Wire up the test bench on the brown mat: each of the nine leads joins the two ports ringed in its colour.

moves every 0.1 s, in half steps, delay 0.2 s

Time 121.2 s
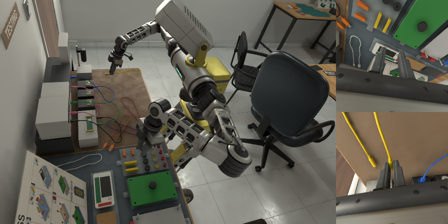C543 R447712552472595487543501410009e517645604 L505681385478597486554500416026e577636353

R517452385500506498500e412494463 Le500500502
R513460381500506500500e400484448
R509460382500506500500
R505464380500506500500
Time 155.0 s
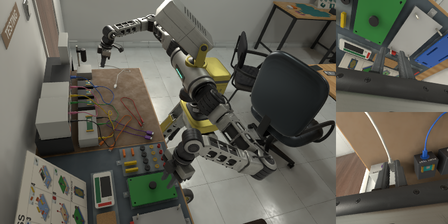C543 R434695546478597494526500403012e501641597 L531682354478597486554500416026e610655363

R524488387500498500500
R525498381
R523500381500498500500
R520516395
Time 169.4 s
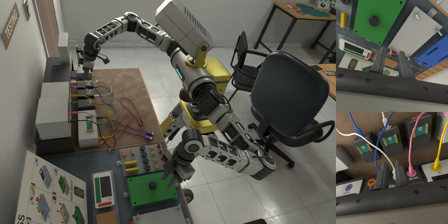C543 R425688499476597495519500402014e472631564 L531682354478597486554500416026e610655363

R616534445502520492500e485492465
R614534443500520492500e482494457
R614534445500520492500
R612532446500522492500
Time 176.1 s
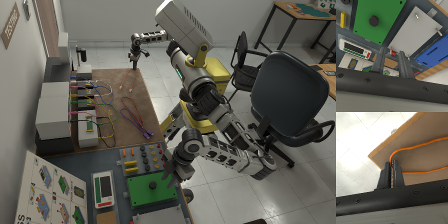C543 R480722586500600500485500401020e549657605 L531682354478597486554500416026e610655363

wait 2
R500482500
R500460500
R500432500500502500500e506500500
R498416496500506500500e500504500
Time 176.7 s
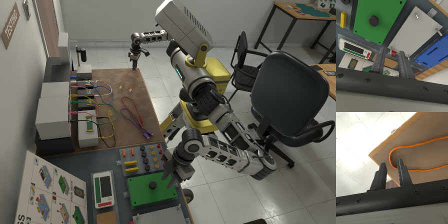C543 R480718586500600500485500401024e550656605 L531682354478597486554500416026e610655363

R496430490500520500500
R495456484500536500500
R493480478500554502500
R491492472502566504500e486502503
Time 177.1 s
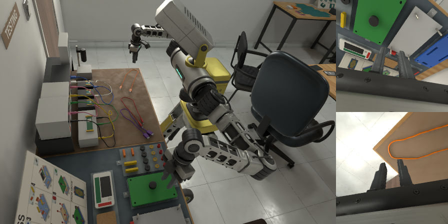C543 R480704584499600500471500404024e548657606 L531682354478597486554500416026e610655363

R491500468502570504500e480504501
R491500468502572502500e476500503
R491500470502572502500e474496503
R491500470502572502500e472492503
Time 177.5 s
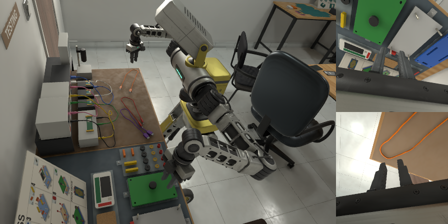C543 R478703579498600502434500425024e546657606 L531682354478597486554500416026e610655363

R491500468502572502500e466490501
R491500468502572502500e466492501
R491500470504572502500e462494499
R491500470504572500500
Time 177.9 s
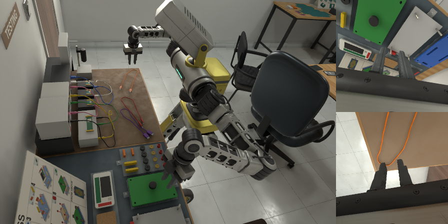C543 R476703572499600505403500475024e538655607 L531682354478597486554500416026e610655363

R491500470502572500500
R491500470502572500500
R491500470504572500500
R491500468504572498500
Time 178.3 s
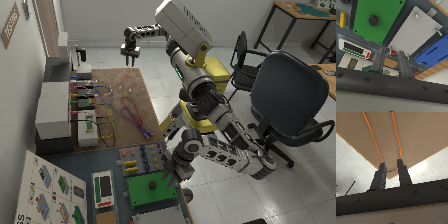C543 R474703566502600508402500520024e531653606 L531682354478597486554500416026e610655363

R491500468502572498500
R491500470502572498500
R491500470502572498500
R491500470502574498500
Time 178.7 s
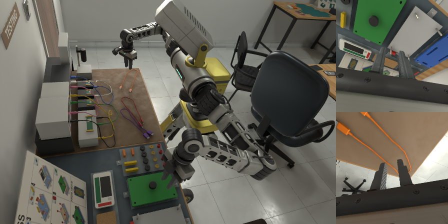C543 R472703559507599508426500567024e522649605 L531682354478597486554500416026e610655363

R491500468502572498500
R491500468502572498500
R491500470502572498500
R491500470500572496500
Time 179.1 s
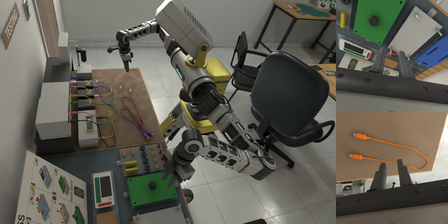C543 R470703553512599504469500595024e514646603 L531682354478597486554500416026e610655363

R491500470500572496500
R491500468500572498500
R491498470498572498500
R491498470498572498500
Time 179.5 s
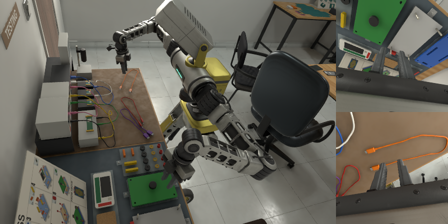C543 R468703546515599497522500598024e509645601 L531682354478597486554500416026e610655363

R491502470498572496500
R491504472498572496500
R493506476498572498500
R495510480498572498500
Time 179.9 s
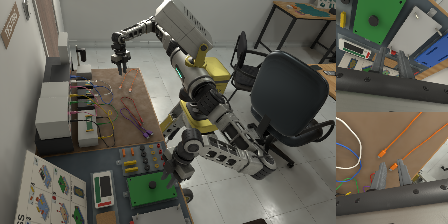C543 R466703540513598488568500573024e507645600 L531682354478597486554500416026e610655363

R495518486496572498500
R496522490496572500500
R500526496496570500500
R500526498498564500500
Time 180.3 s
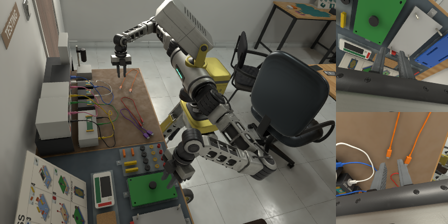C543 R465706536506598480596500529024e509645601 L531682354478597486554500416026e610655363

R502520500498548498500
R500512500498532500500
R500506500
R500502500500504500500
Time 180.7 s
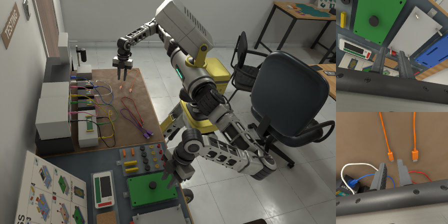C543 R465711536498598478599500488024e512646602 L531682354478597486554500416026e610655363

hold
hold
R498512496500496500500
R496528490500494500500
R496542488500494500500
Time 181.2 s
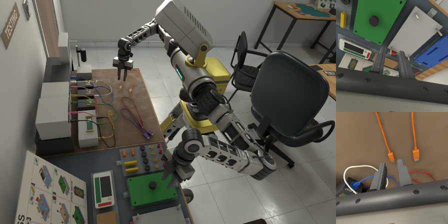C543 R465711536497597478599500484024e513646603 L531682354478597486554500416026e610655363

R498546488500494500500
R498542494500496500500
R498532498
R500518500
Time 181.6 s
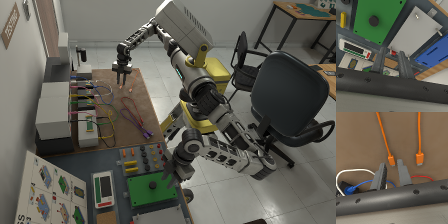C543 R464720533498597478599500489024e507647600 L531682354478597486554500416026e610655363

hold
hold
hold
R500498500500500500476
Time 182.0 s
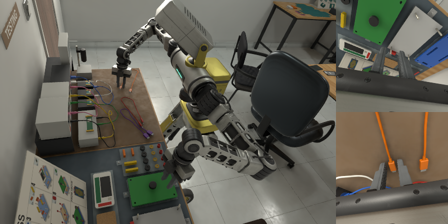C543 R464724533498597478599500489024e507647600 L531682354478597486554500416026e610655363

hold
R500500500
hold
hold
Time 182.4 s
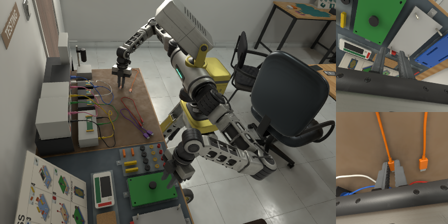C543 R464723533498597478599500489012e507647600 L531682354478597486554500416026e610655363

hold
R500484500500498500500
R500468500500494500500
R498460500500480500500
R500462500500464500500
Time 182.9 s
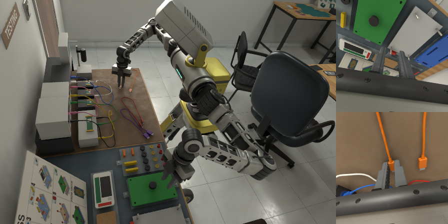C543 R464721533498597478600500490012e507647600 L531682354478597486554500416026e610655363

R500460500500448500500
R500458500500438500500
R498458498500432500500
R498462496500432500500
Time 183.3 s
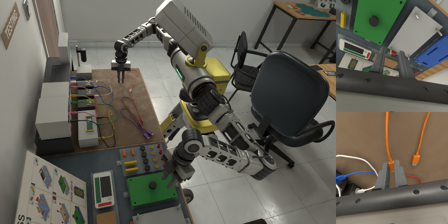C543 R464713533504597478598500520012e507646600 L531682354478597486554500416026e610655363

R498466490500432500500
R495468484500430500500
R493474476500430500500e453484470 Le500498500
R491480470500432500500
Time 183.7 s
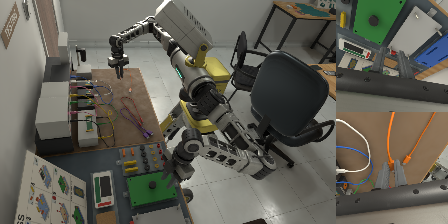C543 R464705532514597483576500565012e502645598 L531682354478597486554500416026e610655363

R489486466500432500500
R489490462500432500500
R488492460500432500500
R488490460500434500500
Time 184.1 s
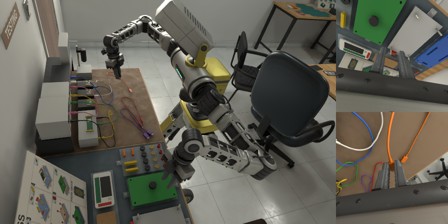C543 R462701525521597492535500594012e492642591 L531682354478597486554500416026e610655363

R486490461500434500500
R486490461500432502500e460484450
R488492460500432502500
R488490460500434500500
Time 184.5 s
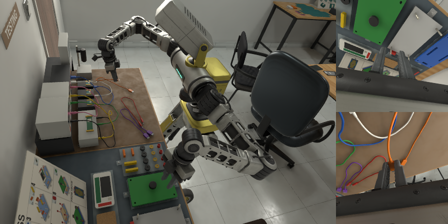C543 R459699517522597504486500599012e481641580 L531682354478597486554500416026e610655363

R486490459498434500500
R486490459498432500500
R488490460500432500500
R488490460500432500500
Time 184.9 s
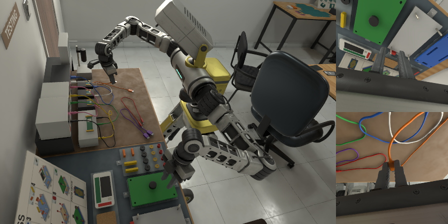C543 R456696508517598513441500581012e474638569 L531682354478597486554500416026e610655363

R488490460500432500500
R488490460500432500500
R486490461500432500500
R486490459498434500500e488488458
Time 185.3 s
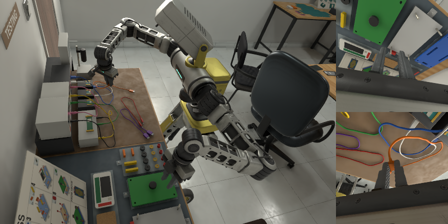C543 R454694500509597521409500542012e469637559 L531682354478597486554500416026e610655363

R488490458498434500500e491488462
R488492460500432500500e493492466
R489498464500430500500e495494472
R489502468500430500500
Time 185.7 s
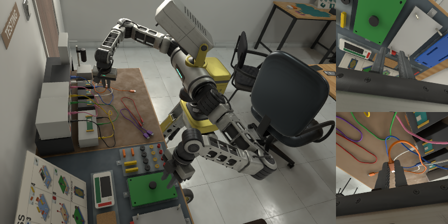C543 R451692491498598522400500494012e467635551 L531682354478597486554500416026e610654363

R489508474498432500500
R491518478498432500500
R491528486500430500500
R492536492500430500500
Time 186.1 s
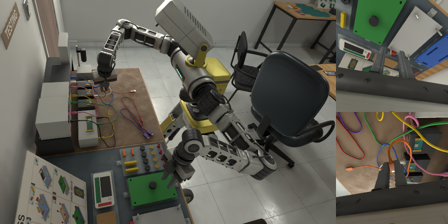C543 R449693485488598518416499446012e466635546 L531682354478597486554500416026e610655363

R492540496500432500500
R494542498500432500500
R494542498500432500500
R494542498500432500500
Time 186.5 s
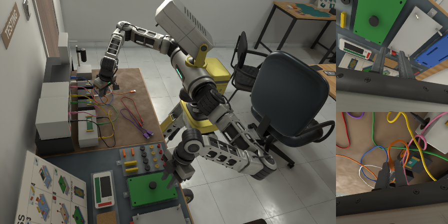C543 R447701483480597510453500412012e466638548 L531682354478597486554500416026e610655363

R492542498500434500500
R494542498500434500500
R494538498500442500500
R492536498500454500500e502510510
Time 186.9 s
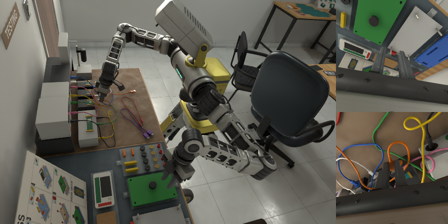C543 R445711483478597498506500400012e467644554 L531682354478597486554500416026e610655363

R488534498500474500500
R488530496500488500500
R492518496
hold
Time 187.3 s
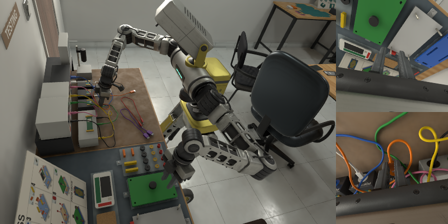C543 R443718482479597493529500404012e467647555 L531682354478597486554500416026e610655363

hold
hold
R498500500
R494500500500502500500
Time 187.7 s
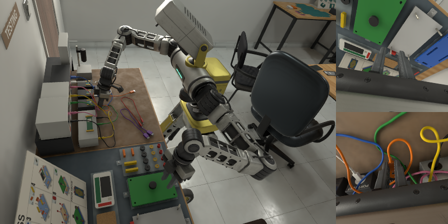C543 R443719482479597493529500404012e467647554 L531682354478597486554500416026e610655363

R492500498
R490500496
R488502496
R486502497
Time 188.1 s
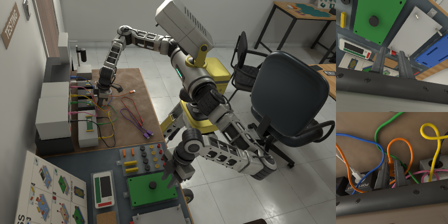C543 R442719482479598494528500404012e467647554 L531682354478597486554500416026e610655363

R482502495
R478502495
R474502493
R472502493
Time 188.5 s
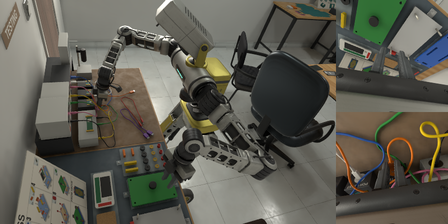C543 R441719482480598494528500404012e467647553 L531682354478597486554500416026e610655363

R468502491
R498502500500500500500
hold
R502502500
